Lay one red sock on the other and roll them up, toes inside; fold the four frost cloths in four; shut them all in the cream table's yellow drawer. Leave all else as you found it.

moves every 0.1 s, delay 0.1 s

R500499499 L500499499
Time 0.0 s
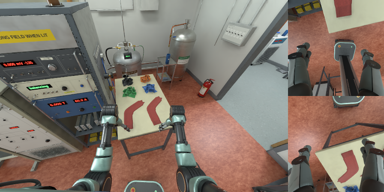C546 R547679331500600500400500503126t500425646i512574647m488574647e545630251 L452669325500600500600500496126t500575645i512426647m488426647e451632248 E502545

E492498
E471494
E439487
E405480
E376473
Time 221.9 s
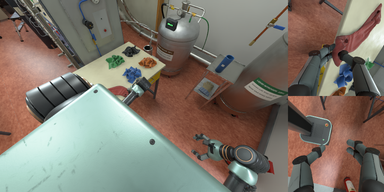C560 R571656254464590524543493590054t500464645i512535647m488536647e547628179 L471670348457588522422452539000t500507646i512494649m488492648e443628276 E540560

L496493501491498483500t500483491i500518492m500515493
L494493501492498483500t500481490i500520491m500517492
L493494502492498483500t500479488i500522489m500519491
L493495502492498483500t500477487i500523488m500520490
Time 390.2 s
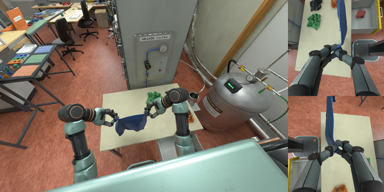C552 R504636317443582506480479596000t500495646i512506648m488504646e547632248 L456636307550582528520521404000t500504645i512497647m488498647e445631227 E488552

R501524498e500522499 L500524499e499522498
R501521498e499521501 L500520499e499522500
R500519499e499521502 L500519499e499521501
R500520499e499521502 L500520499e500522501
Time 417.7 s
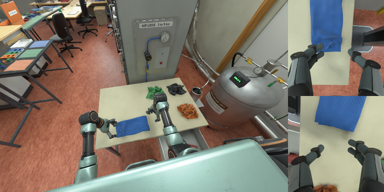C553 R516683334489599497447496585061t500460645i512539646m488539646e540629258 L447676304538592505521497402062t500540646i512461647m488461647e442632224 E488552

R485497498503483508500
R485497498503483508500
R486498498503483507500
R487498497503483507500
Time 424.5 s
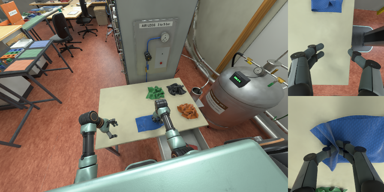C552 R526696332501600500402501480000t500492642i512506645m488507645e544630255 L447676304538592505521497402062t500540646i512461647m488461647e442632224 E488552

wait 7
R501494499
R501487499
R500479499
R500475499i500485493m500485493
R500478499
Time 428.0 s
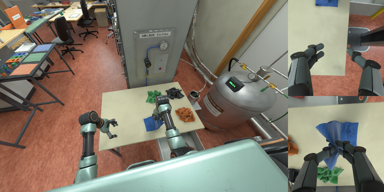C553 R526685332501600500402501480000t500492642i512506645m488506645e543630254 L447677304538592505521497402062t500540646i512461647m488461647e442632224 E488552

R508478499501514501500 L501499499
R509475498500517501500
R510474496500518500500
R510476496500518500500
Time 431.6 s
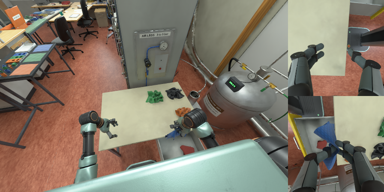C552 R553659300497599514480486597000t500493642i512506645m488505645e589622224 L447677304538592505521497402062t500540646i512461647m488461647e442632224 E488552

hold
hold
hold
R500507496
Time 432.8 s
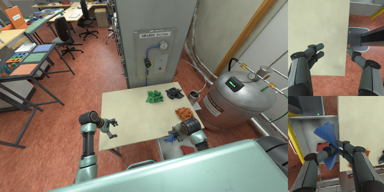C552 R553678297497599513480486597000t500493642i512506645m488505645e582622215 L447677304538592505521497402062t500540646i512461647m488461647e442632224 E488552

R497526511498500500500
R497523516498500500500
R496520518498500499500
R496516520497500499500
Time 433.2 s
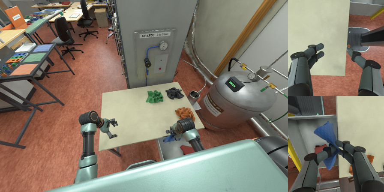C552 R552689302497599511480489597000t500493642i512506645m488505645e577626219 L447676304538592505521497402062t500540646i512461647m488461647e442632224 E488552

R495513522496500499500
R495511524496500499500
R494510527496500499500
R494508528496500499500
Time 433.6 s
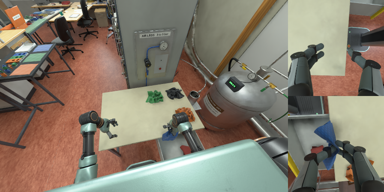C552 R550695312499600505479495598000t500493642i512506645m488505645e570630230 L447676304538592505521497402062t500540646i512461647m488461647e442632224 E488552

R494507528497500499500
R494507528498500500500
R494506526499500500500
R494505526
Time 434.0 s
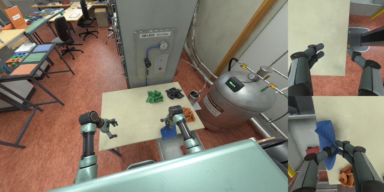C553 R548698323499600501479499598000t500493642i512506645m488505645e565632244 L447677304538592505521497402062t500540646i512461647m488461647e442632224 E488552

R494505527
R494504527500500500500
R494504526
R495502521
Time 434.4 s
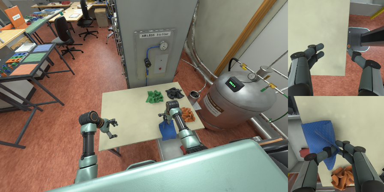C553 R545701335500600500479500598000t500493642i512506645m488505645e561631256 L447676304538592505521497402062t500540646i512461647m488461647e442632224 E488552

R497501515
hold
R500499501
hold
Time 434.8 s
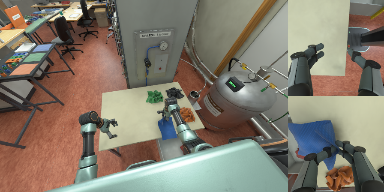C553 R544701340500600500479500598000t500493642i512506645m488505645e559629263 L447676304538592505521497402062t500540646i512461647m488461647e442632223 E488552

R500499499
hold
hold
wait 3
R501499494503500500500
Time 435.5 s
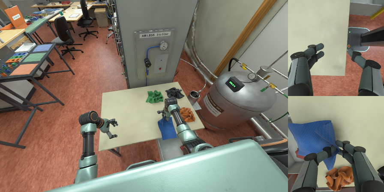C553 R544701340500600500479500598000t500493642i512506645m488505645e559629263 L447676304538592505521497402062t500540646i512461647m488461647e442632224 E488552

R502498489507500501500
R503498483510500502500
R504498480512500503500
R505499479513500503500
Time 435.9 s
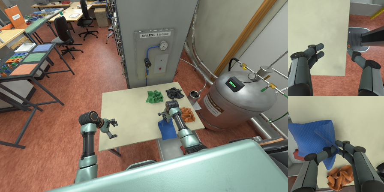C553 R545701337498600508479492597000t500493642i512506645m488505645e561631254 L447677304538592505521497402062t500540646i512461647m488461647e442632223 E488552

R505500479513500503500
R504502481513500503500
R503505482513500502500
R503507482513500502500
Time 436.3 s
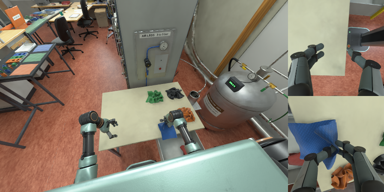C552 R546701330494596526480473594000t500493642i512506645m488505645e566631238 L447676304538592505521497402062t500540646i512461647m488461647e442632224 E488552

R503508482513500503500
R504508483513500503500
R503508484513500503500
R503509485514500503500
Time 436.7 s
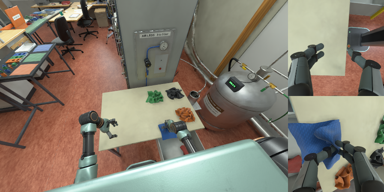C552 R548704323491590543481456588000t500493642i512506645m488505645e570629224 L447677304538592505521497402062t500540646i512461647m488461647e442632224 E488552

R503509486513500503500
R502507489510500502500
R501505492507500501500
R500502495504500501500
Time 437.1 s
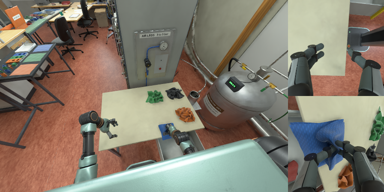C552 R549708318488581557483441579000t500493642i512506645m488505645e571626215 L447677304538592505521497402062t500540646i512461647m488461647e442632224 E488552

R500500498
hold
hold
R500496500496500499500
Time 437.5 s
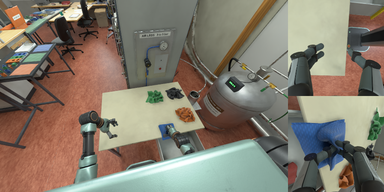C552 R549709317487579560484438577000t500493642i512506645m488505645e571625214 L447677304538592505521497402062t500540646i512461647m488461647e442632224 E488552

R500493501492500498500
R500490502487500497500
R499489502484500496500
R499488502482500496500
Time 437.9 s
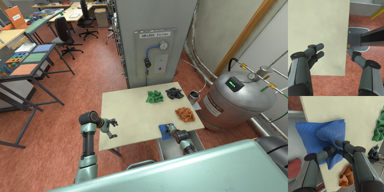C552 R549706318489586549482450585000t500493642i512506645m488505645e571626216 L447676304538592505521497402062t500540646i512461647m488461647e442632224 E488552

R499490502482500496500
R500492502482500496500
R500496501482500496500
R500496500482500497500
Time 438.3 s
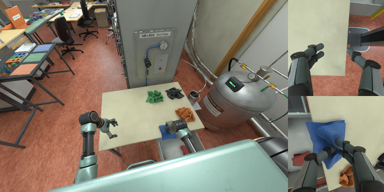C552 R549703318495596526480474594000t500493642i512506645m488505645e570629225 L447677304538592505521497402062t500540646i512461647m488461647e442632224 E488552

R499497500482500497500
R500498500482500496500
R499498501482500496500
R500498500483500496500
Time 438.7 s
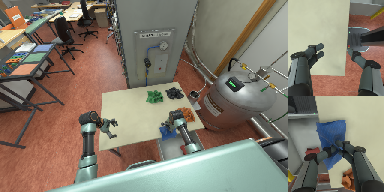C552 R549702318500600501479499598000t500493642i512506645m488505645e566631239 L447676304538592505521497402062t500540646i512461647m488461647e442632224 E488552

R500498500483500496500
R500499500486500497500
R500499500490500498500
R500499499
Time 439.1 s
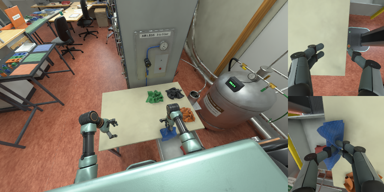C553 R549702318504598479480521596000t500493642i512506645m488505645e562631252 L447677304538592505521497402062t500540646i512461647m488461647e442632224 E488552

hold
R500499499500500500500
R500499499
hold
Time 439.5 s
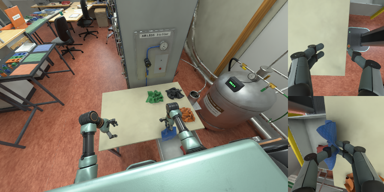C552 R549702318505597476480524595000t500493642i512506645m488505645e561631254 L447676304538592505521497402062t500540646i512461647m488461647e442632224 E488552

hold
hold
hold
hold
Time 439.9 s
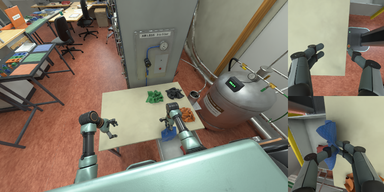C553 R549702318505597476480524595000t500493642i512506645m488505645e561631254 L447677304538592505521497402062t500540646i512461647m488461647e442632224 E488552

hold
hold
hold
hold
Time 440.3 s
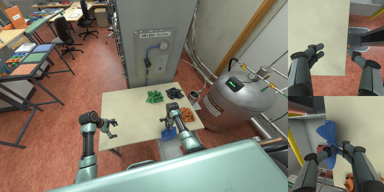C553 R549702318505597476480524595000t500493642i512506645m488505645e561631254 L447676304538592505521497402062t500540646i512461647m488461647e442632224 E488552

hold
hold
hold
hold
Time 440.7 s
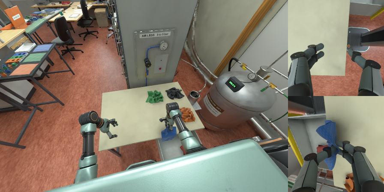C553 R549702318505597476480524595000t500493642i512506645m488505645e561631254 L447676304538592505521497402062t500540646i512461647m488461647e442632224 E488552

hold
hold
R503498493
R506498487501500500500
R509497480
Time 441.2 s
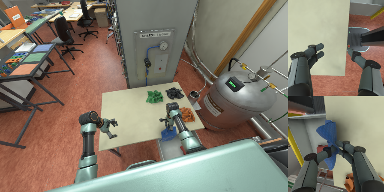C553 R549702317505597476480524595000t500493642i512506645m488505645e561631254 L447677304538592505521497402062t500540646i512461647m488461647e442632224 E488552

R510497476502500500500
R511497474502500501500
R511497474502500501500
R511497474
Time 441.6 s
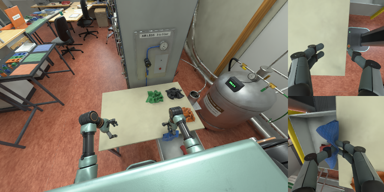C552 R553701308504598479480522595000t500493642i512506645m488505645e566631244 L447676304538592505521497402062t500540646i512461647m488461647e442632224 E488552

R510498474501500500500
R509499474502500500500
R509499474
R508499473
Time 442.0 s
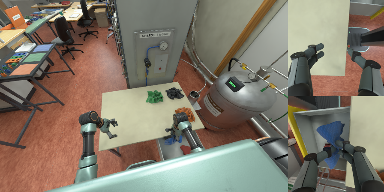C553 R557700298504598481480519596000t500493642i512506645m488505645e573630233 L447677304538592505521497402062t500540646i512461647m488461647e442632224 E488552

R508499473501500500500
R508499474
R508499474
R508500474501500501500
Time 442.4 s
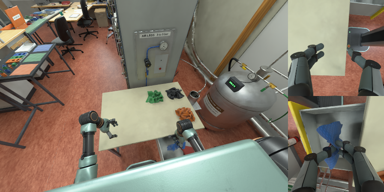C552 R561700288504598483480518596000t500493642i512506645m488505645e578626223 L447676304538592505521497402062t500540646i512461647m488461647e442632224 E488552

R508500474
R508500473
R508499474501500500500
R508499473
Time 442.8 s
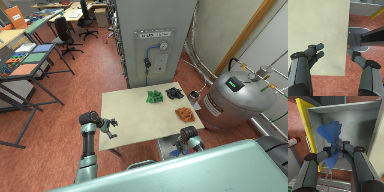C552 R564701277503599484479517596000t500493642i512506645m488505645e584621214 L447677304538592505521497402062t500540646i512461647m488461647e442632224 E488552

R507500473501500500500
R507500473
R507500473501500500500
R507500473
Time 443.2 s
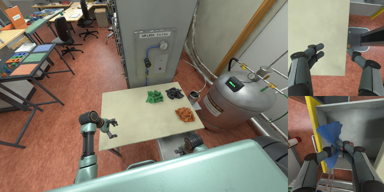C552 R567701267503599485479516597000t500493642i512506645m488505645e589615205 L447676304538592505521497402062t500540646i512461647m488461647e442632224 E488552

R506500473501500500500
R504500479
R503500485
R501499493
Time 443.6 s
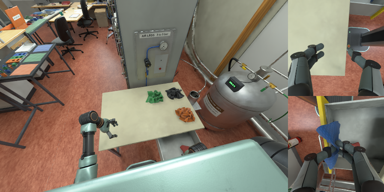C552 R569701257503599486479514597000t500493642i512506645m488505645e592608198 L447676304538592505521497402062t500540646i512461647m488461647e442632224 E488552

hold
hold
R500500499
hold
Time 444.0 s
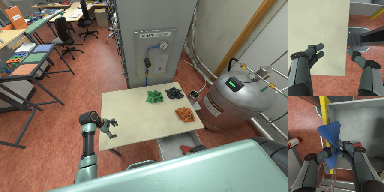C552 R570701255503599486479514597000t500493642i512506645m488505645e593606197 L447676304538592505521497402062t500540646i512461647m488461647e442632224 E488552

hold
hold
hold
hold
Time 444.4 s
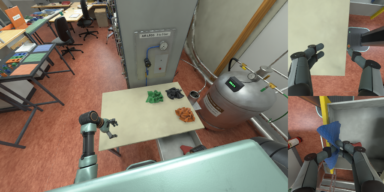C552 R570701255503599486479514597000t500493642i512506645m488505645e593606197 L447676304538592505521497402062t500540646i512461647m488461647e442632224 E488552

hold
hold
hold
hold
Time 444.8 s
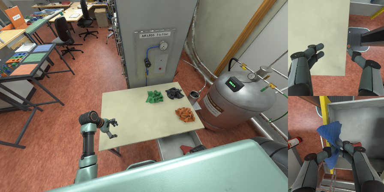C552 R570701255503599486479514597000t500493642i512506645m488505645e593606197 L447676304538592505521497402062t500540646i512461647m488461647e442632224 E488552

hold
hold
hold
hold
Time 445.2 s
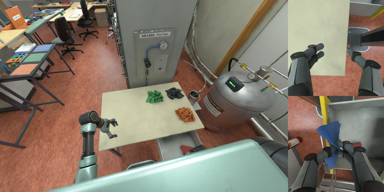C552 R570701255503599486479514597000t500493642i512506645m488505645e593606197 L447676304538592505521497402062t500540646i512461647m488461647e442632224 E488552

hold
hold
hold
hold
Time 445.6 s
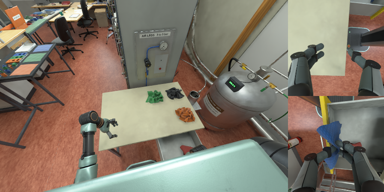C552 R570701255503599486479514597000t500493642i512506645m488505645e593606197 L447676304538592505521497402062t500540646i512461647m488461647e442632224 E488552

hold
hold
hold
R499504505
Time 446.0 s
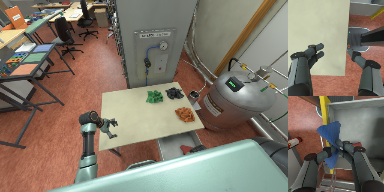C552 R570701255503599486479514597000t500493642i512506645m488505645e593606197 L447676304538592505521497402062t500540646i512461647m488461647e442632224 E488552

R498509510
R496514516
R495517518501501500500
R495519520
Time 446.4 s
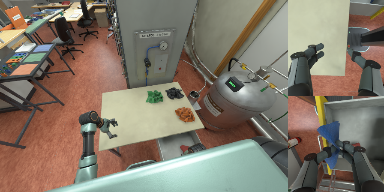C552 R569704259503599486479514597000t500493642i512506645m488505645e590610200 L447676304538592505521497402062t500540646i512461647m488461647e442632224 E488552

R495519520502500501500
R496518520503500501500
R496518520503500501500
R496518520504500500500
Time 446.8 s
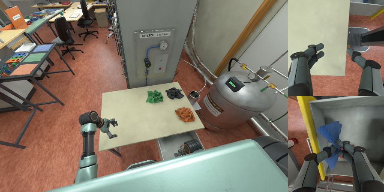C552 R567713267502599488480512597000t500493642i512506645m488505645e584617206 L447676304538592505521497402062t500540646i512461647m488461647e442632224 E488552

R495519519504500500500
R495519518505500501500
R496520518506500501500
R497521517506500501500
